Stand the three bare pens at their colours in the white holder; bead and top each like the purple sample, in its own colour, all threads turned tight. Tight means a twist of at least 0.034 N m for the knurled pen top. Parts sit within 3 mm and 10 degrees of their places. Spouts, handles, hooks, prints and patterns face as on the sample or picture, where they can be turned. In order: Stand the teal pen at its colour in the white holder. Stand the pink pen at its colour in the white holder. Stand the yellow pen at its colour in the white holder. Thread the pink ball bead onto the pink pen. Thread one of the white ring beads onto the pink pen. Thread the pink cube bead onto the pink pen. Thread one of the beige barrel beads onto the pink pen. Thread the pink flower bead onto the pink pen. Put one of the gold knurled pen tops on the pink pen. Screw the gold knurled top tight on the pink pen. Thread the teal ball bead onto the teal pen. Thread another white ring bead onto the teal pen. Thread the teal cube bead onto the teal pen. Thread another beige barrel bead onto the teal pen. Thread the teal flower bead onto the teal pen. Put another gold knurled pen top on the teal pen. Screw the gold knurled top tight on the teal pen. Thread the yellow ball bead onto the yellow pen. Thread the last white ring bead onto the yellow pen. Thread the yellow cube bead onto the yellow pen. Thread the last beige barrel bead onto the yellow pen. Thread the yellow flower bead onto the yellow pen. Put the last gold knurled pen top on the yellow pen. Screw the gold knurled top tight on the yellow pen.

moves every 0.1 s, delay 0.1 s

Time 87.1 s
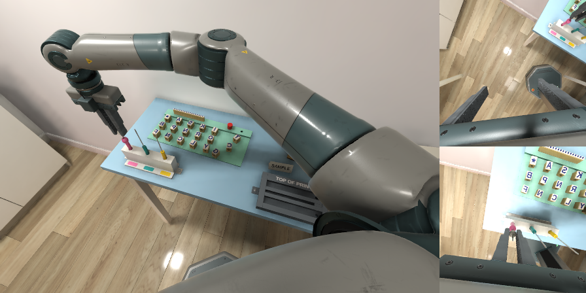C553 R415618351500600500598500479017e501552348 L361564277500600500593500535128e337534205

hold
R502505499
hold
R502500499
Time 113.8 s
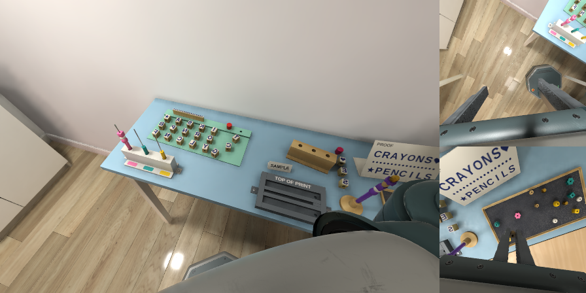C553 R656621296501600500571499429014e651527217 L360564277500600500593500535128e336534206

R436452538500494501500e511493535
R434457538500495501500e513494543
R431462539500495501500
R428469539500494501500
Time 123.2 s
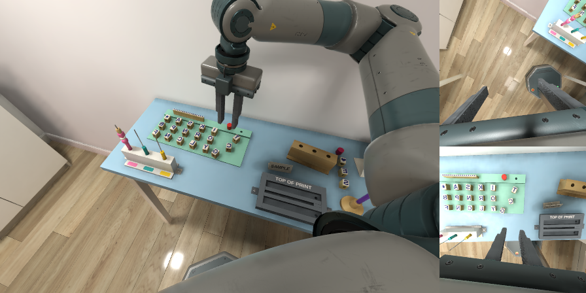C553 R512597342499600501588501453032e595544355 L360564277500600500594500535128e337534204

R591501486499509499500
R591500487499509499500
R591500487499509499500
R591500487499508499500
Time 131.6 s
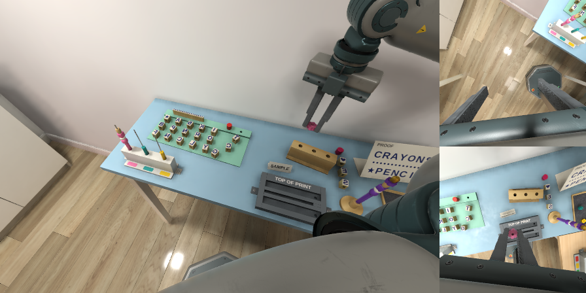C553 R554592337501600500580499440021e632547330 L360564277500600500593500535128e336534205

R413499509500492501500e416496569
R414499509500492501500e414494559
R414499509501492501500e413491550
R414499509501492501500e414484540
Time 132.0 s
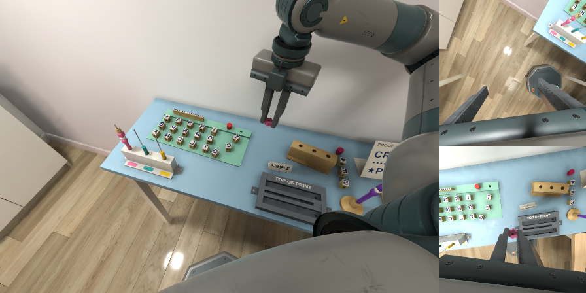C553 R526592340501600499585499447021e603545351 L360564277500600500593500535128e337534204

R414500509501493501500e416480532
R414500510501493501500e417483525
R414499511501493501500e416487519
R414500511500492501500
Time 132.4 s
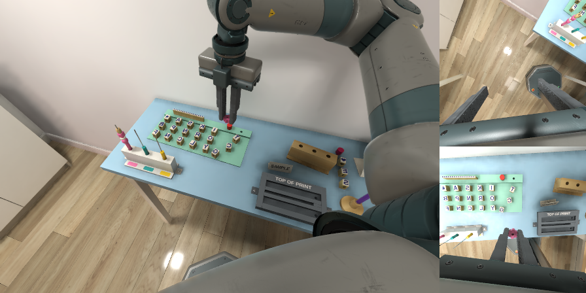C553 R497592343501600500589499454021e575539360 L360564277500600500593500535128e337534204

R414499511500492501500
R414499511501492501500
R415499511501492502500
R415499511501492502500
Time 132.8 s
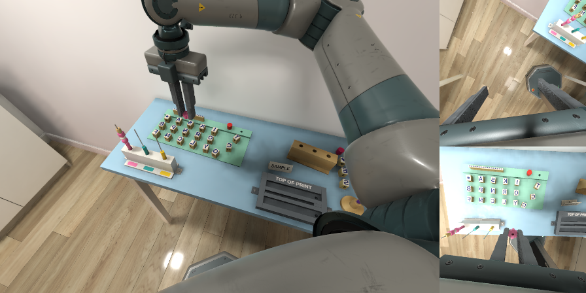C553 R469592346502600499593498462021e547537362 L360564277500600500593500536128e337534204

R415499512501492502500
R415499512501492501500
R416500511501493501500
R422501507501493501500
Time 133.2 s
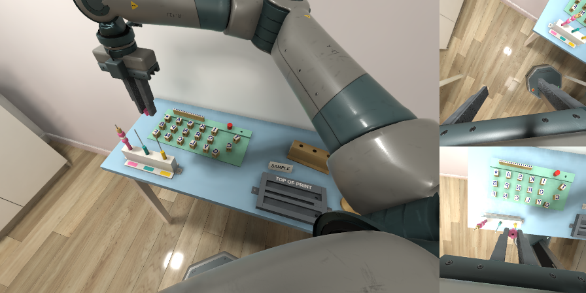C553 R440592350501600499596498471021e520537356 L360564277500600500593500535128e337534204

R431503504501494502500
R449506502501495502500
R467508502
R484507502501498501500
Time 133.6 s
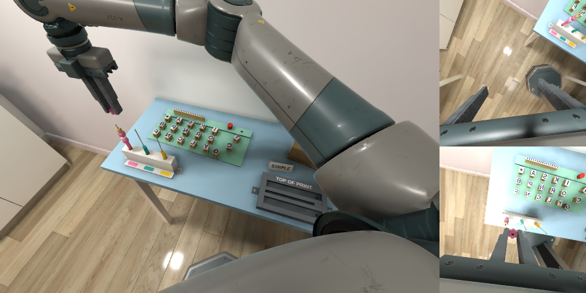C553 R418593351501600499597499477021e502537348 L361564277500600500593500536128e338534205

R495503502501499501500
hold
R501499500
hold
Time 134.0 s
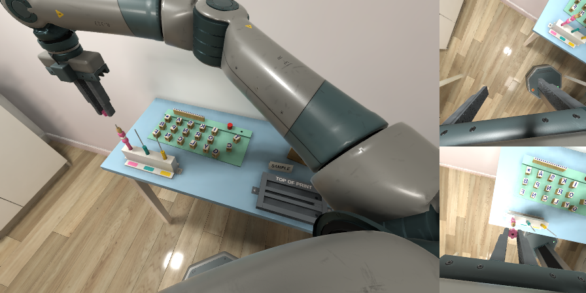C553 R415595351500600500598500478021e500538346 L361564277500600500594500535128e337534204

hold
hold
hold
R504499499
hold
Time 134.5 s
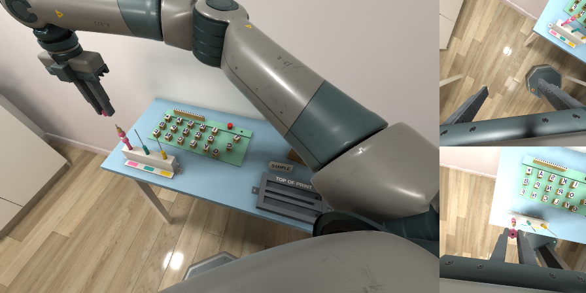C553 R415595351500600500598500478021e500538347 L361564277500600500593500536128e337534205

hold
hold
hold
R502506499
R503515499
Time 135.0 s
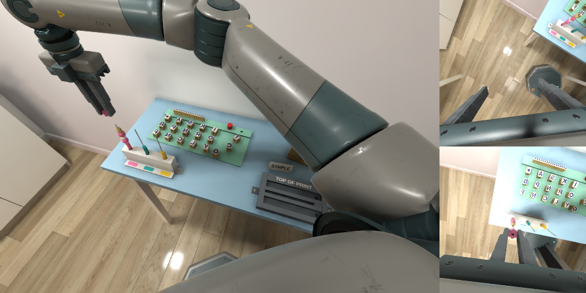C553 R415595351500600500598500478021e500538347 L361564277500600500594500535128e337534205

R503523500
R503526500
R502523500
R502518499
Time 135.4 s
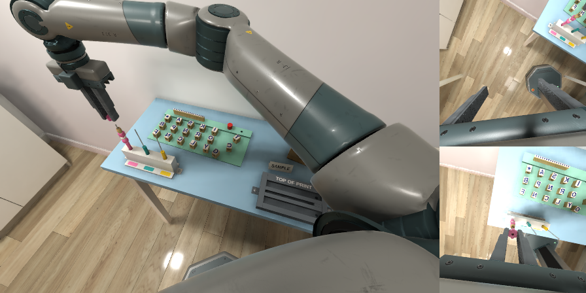C553 R416602351500600500598500478021e501543348 L361564277500600500593500535128e337534204

R502512499
R502508499
R502505499
hold
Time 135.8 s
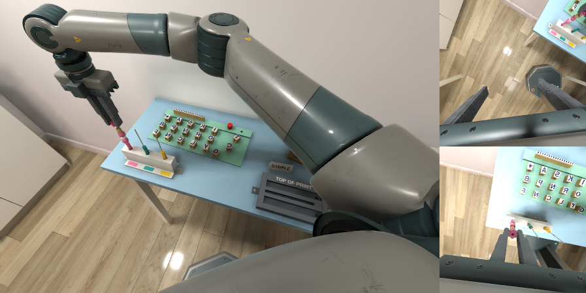C553 R416607351500600500598500478021e501545348 L361564277500600500593500535128e337534204

hold
hold
hold
R501503499
R500507499
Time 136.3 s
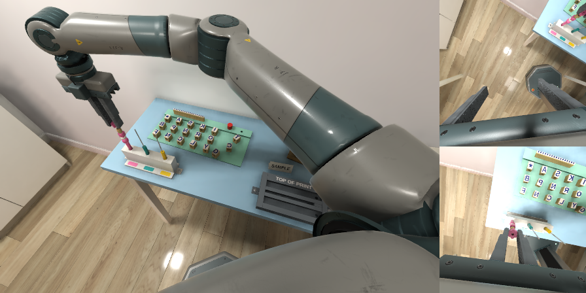C553 R416607351500600500598500478021e501545348 L361564277500600500593500535128e337534204

R500509499
R501508499
R501505499
hold
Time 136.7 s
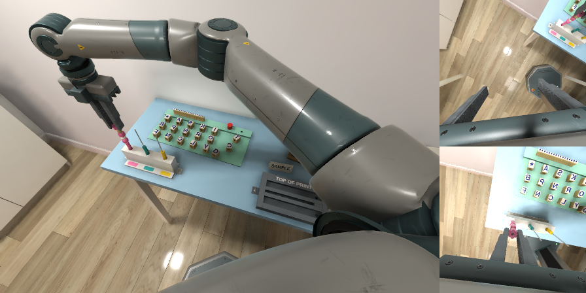C553 R415610351500600500598500478021e501547348 L361564277500600500593500535128e337534204

hold
hold
R502499499500500500511
hold
hold
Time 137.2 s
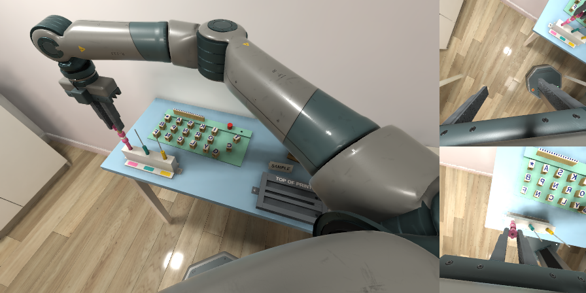C553 R415611351500600500598500478032e501547348 L361564277500600500593500535128e337534205

hold
R502497500
R502488500
R504477500
R518465503
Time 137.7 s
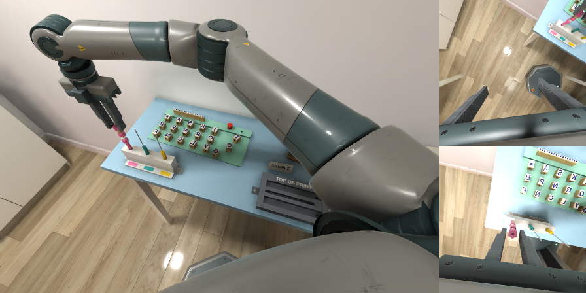C553 R415610351500600500598500478032e501547348 L361564277500600500593500535128e337534204

R535461506
R558467508500501500500
R575479505500502500500
R586490499500503500500
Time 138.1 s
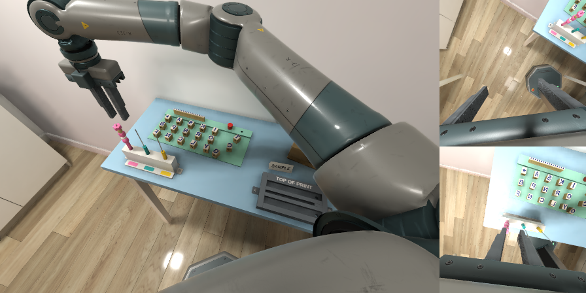C553 R427598354500600501598500478032e516540355 L361564277500600500593500535128e338534205

R591496491499503500500
R591499485499504500500
R591500482499504499500
R591500482499504499500
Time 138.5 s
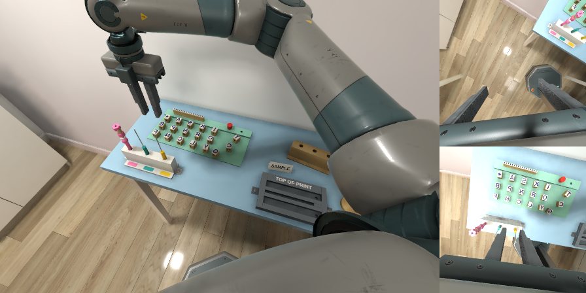C553 R452597352499600501597501475032e536540361 L361564277500600500594500535128e337534204

R592500482499504499500e583500500
R592500482499504499500
R592500482499504499500
R592500482499504499500
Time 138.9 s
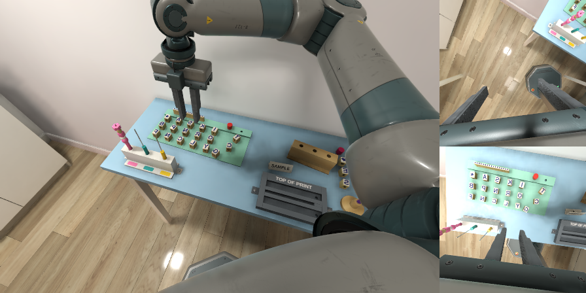C553 R484596346499600501595501470032e571541361 L360563277500600500593500535128e337534204

R591500482499504499500
R591500482499504499500
R591500482499505499500e589505461
R591500482499505499500e590504452
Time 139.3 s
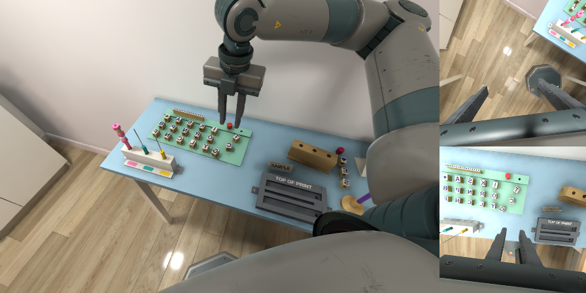C553 R513596341499600501594501466032e601542352 L360563277500600500593500535128e337534204

R591500482499504499493e590503442
R591500482499504499500
R591500482499504499500
R591500482499504499500
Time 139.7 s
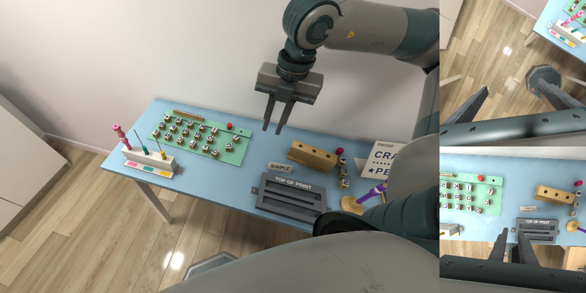C553 R543597336499600501592501461025e630545331 L360564277500600500594500535128e336534204

R591500482499504499500
R591499482500504499500
R590499482500504499500
R590500482500504499500e541509395
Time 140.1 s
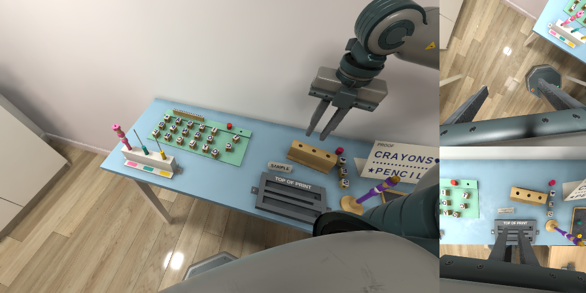C553 R572597331499600500590501457025e652548298 L360564277500600500593500535128e336534205

R590500483500504499500e530510398
R589500482500505499500e520505401
R588501479500505499500e511490402 Le500499500
R582503467500504499500e503477397
